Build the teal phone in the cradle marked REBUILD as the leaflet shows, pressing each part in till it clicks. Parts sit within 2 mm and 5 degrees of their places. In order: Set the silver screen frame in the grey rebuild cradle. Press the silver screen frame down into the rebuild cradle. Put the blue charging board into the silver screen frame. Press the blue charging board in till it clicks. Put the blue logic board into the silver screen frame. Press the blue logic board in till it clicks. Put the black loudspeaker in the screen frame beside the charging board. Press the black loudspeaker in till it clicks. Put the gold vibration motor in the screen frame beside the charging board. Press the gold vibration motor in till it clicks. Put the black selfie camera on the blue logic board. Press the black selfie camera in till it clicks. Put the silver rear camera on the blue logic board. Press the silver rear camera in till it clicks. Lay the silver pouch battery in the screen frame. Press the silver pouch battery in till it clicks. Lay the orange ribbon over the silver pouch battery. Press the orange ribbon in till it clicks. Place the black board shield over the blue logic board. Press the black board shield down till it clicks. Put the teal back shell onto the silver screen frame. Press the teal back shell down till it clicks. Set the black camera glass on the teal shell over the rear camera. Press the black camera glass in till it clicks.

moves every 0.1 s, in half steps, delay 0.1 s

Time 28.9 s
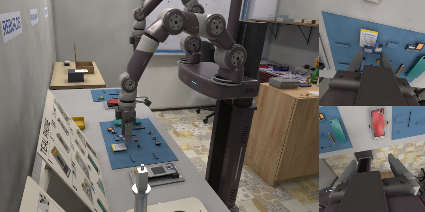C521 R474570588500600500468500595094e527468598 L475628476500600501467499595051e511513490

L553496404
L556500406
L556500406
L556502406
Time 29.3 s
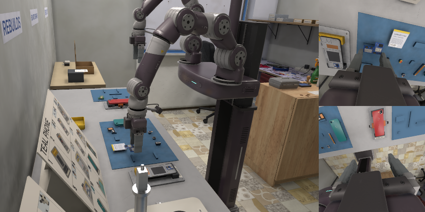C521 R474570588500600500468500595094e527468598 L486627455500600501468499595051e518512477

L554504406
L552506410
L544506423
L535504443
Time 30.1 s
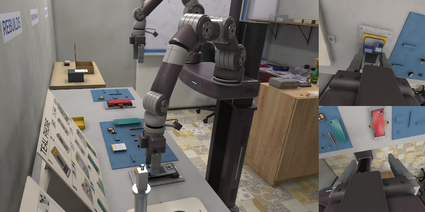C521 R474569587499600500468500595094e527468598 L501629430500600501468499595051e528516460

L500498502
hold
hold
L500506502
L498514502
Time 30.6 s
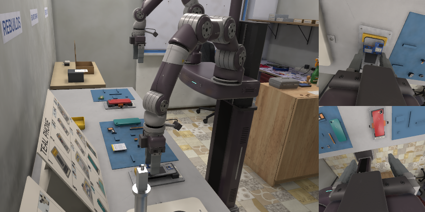C521 R474570588499600500468500595094e527468598 L500629430500600500468500595051e528516460

L500512502500498500500
L500508500
hold
L502500502500500500510
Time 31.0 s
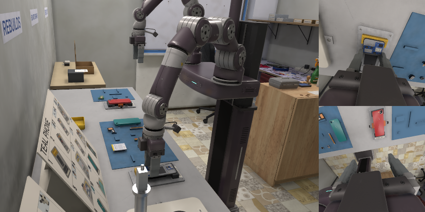C521 R474570587500600500468500595094e527468598 L500632430500600500467500594051e528518460

L502500502500500500505
L502498502
L500490502
L498486500
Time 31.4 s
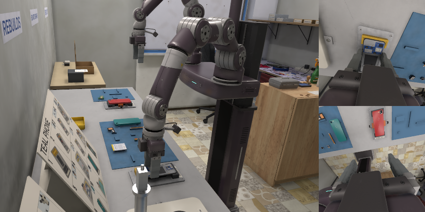C521 R474570588500600500468500595094e527468598 L500632430500600501467500594056e528519459

L483488496
L470494490
L477498493500502500500
hold
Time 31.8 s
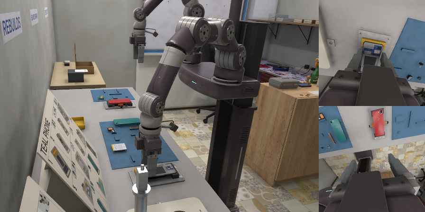C521 R474569588499600500468500595094e527468598 L497631428500600501467500594056e526519460

hold
L502498502498500500470
L502498502
hold
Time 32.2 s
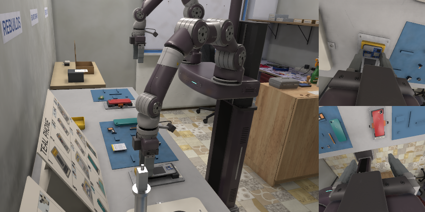C521 R474569588499600500468500595094e527468598 L495631428500600500468500595035e526520460

hold
hold
L502502502
L502506502
L502516502
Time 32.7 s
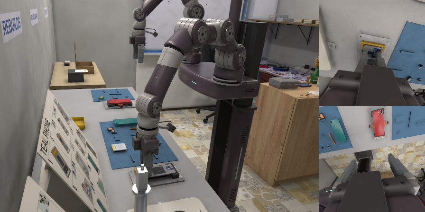C521 R474570588500600500468500595094e527468598 L496631428501600500468500595026e526520460

L502522502
L502522502
L502520502
L502512502
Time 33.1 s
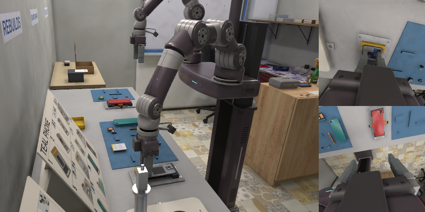C521 R474569588499600500468500595094e526468598 L496632428500600500468500595026e525521459

L502504502
L502502502
L500500502500500500500
hold
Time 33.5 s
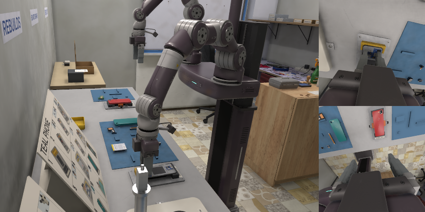C521 R474570588500600500468500595094e526468598 L496632428500600500468500595026e526521460

hold
L502490500
L503480506
L504478528
L507484554500500500497
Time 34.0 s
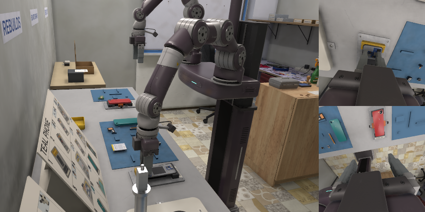C521 R473570587500600500468500595094e527468598 L496630428500600500468500595026e526519460

L513488577
L514492591
L513494595
L513496597
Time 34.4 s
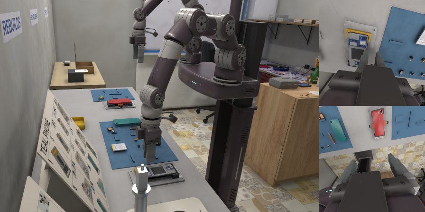C521 R474570588500600500468500595094e527468598 L498628444500600500468500595023e525511468

Re498502500 L514498599e484474545
L513502597
L513504597
L515506593502500502500
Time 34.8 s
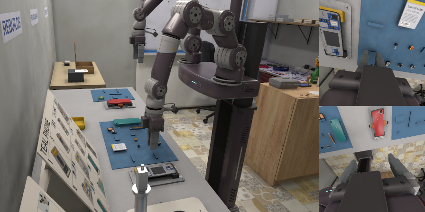C521 R474570588500600500468500595094e527468598 L500628462501600499468501595023e522506479

L513508579
L508506559
L505504534
hold
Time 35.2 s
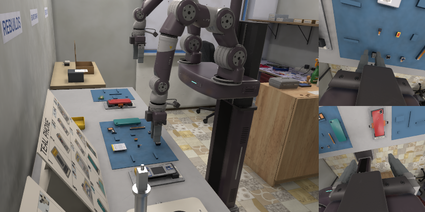C521 R474570588500600500468500595094e527468598 L503629481500600500467500595023e520504488

L502500502
hold
L502500502
L500516502
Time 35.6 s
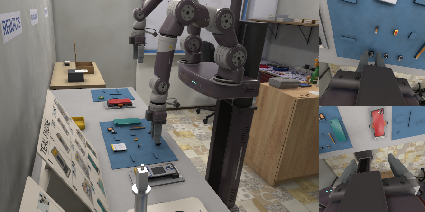C521 R474570588500600500468500595094e527468598 L504630483500600500468500595023e519505489

L500532502
L500528500
L500514500
L502504502
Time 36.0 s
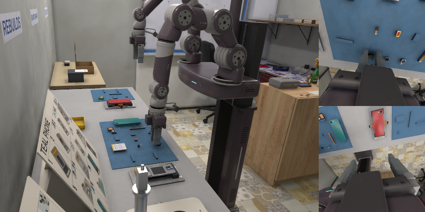C521 R473570588500600500468500595094e527468598 L503635483500600500467500595023e517509488

hold
L502498500
L502498500500500500497
hold
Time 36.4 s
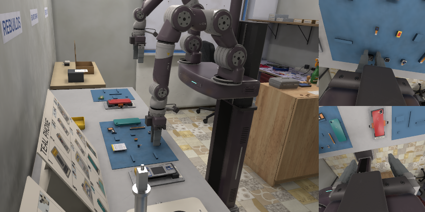C521 R474570588499600500468500595094e527468598 L503635483500600500467500595023e517510488

hold
L502500500500500500497
hold
L500498500500500500497
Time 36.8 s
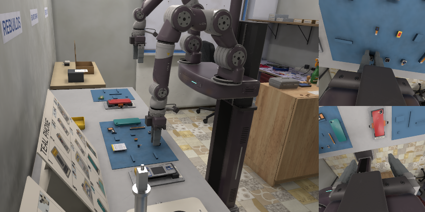C521 R474570588500600500468500595094e527468598 L503636483500600500467500595017e517510488

hold
L502498502500500500497
L502492502
L502482500
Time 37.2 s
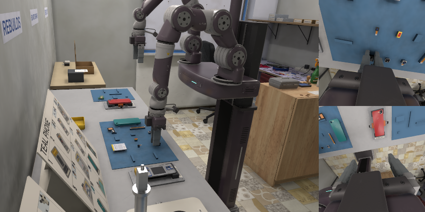C521 R474570588500600500468500595094e527468598 L503636483501600500467500595015e517510488

L504472487
L510468466
L514470444
L520478423
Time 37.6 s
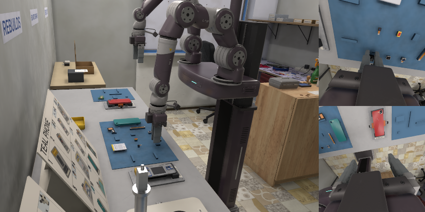C521 R474570588500600500468500595094e527468598 L504630479500600500467500595015e520505486

L522486410
L523492406498500500500
L523496406
L523498404
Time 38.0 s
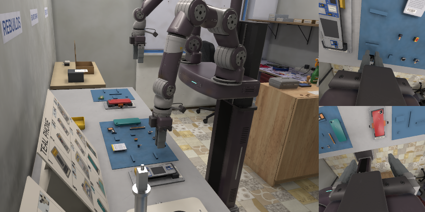C521 R474570588500600500468500595094e527468598 L508627461500600501468499595015e527504475

L523502406
L523504406
L521506414
L517506431
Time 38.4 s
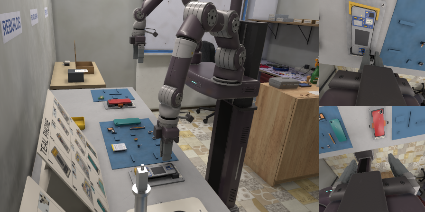C521 R474570588500600500468500595094e527468598 L512627443500600501468499595015e533508463

L512504454
L506502483
hold
hold
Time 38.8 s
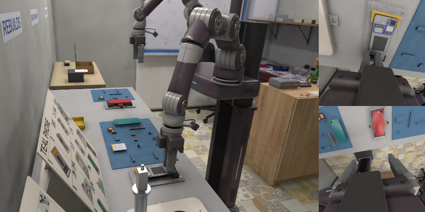C521 R474569587499600500468500595094e527468598 L515629430500600501468499595015e535511458

L502498502
hold
L500506502
L498514502
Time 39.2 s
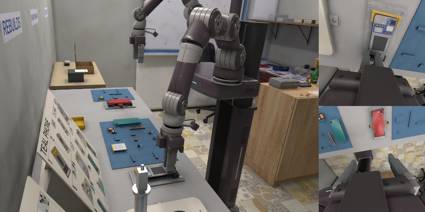C521 R474570588499600500468500595094e527468598 L515629430500600500468499595015e535511458

L500514502
L500508500
L500502500
L500500502500498500505
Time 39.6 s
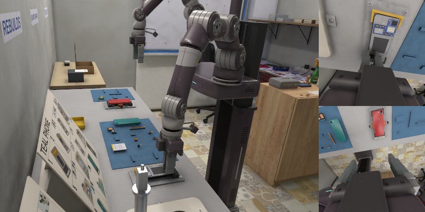C521 R474570587500600500468500595094e527468598 L514632430500600501468499595015e535513457

hold
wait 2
L502498502
L502492502
L503486506
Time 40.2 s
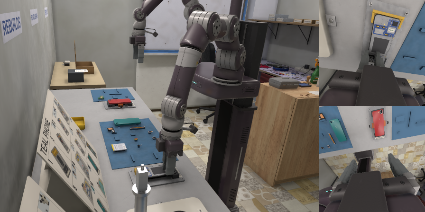C521 R474570587499600500468500595094e527468598 L514632430500600501467499594020e535514457

L507488519
L510494531
L509500525
L503504510
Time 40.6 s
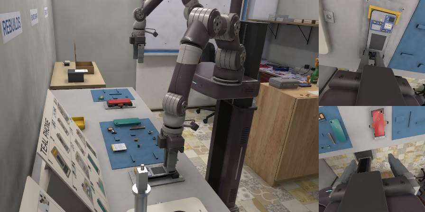C521 R474570587500600500468500595094e527468598 L515630433500600501467499594020e535511459

L502512502
L502516502
L502514502
hold
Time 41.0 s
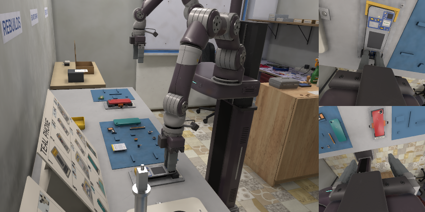C521 R474569588499600500468500595094e526468598 L516631435500600500467500594020e535512459

L502508502
L502502502
hold
L502502502
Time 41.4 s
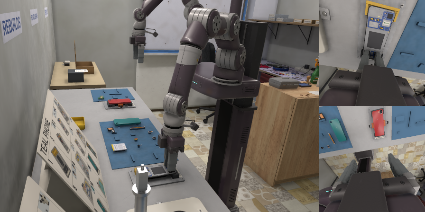C521 R474570588500600500468500595094e526468598 L516631435500600500467500594020e535512459

hold
hold
L502490502
L499480504
L487480522
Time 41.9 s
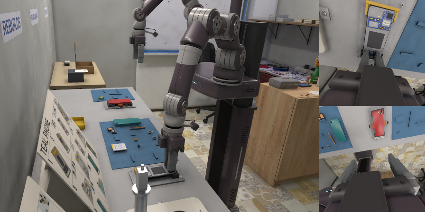C521 R474570588500600500468500595094e527468598 L516631435500600500467500594020e535511459

L472486546500502500497
L459490566
L450492576
L448494580
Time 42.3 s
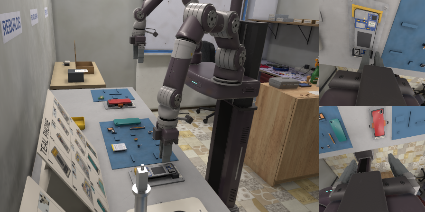C521 R474569587499600500468500595094e527468598 L511628441500600500467500595017e531508465

L449496582
L449498582
L447500582
L447502582
